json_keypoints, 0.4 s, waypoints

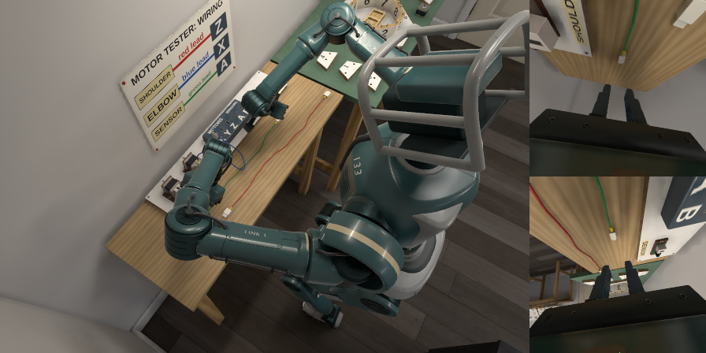R 459 -201 88, 1 -67 -74, 100 1 0, 26. L 461 264 85, 2 70 -71, -100 2 0, 26. Base. Camera 88 467 1007, 26 -40 -88, -85 -53 0
{"right": {"points": [457.8, -120.4, 177.6, 435.9, -200.8, 88.2, 481.9, -200.3, 88.3]}, "left": {"points": [459.1, 179.4, 170.5, 438.0, 264.2, 85.1, 483.9, 263.1, 85.0]}, "base": [0.0, 0.0, 0.000]}

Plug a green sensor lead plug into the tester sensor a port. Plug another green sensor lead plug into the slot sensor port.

{"right": {"points": [461.8, -120.1, 106.7, 438.4, -199.4, 16.8, 484.3, -199.9, 17.1]}, "left": {"points": [465.3, 176.3, 104.2, 442.1, 260.7, 19.0, 488.0, 260.7, 18.8]}, "base": [-0.1, 0.0, 0.000]}
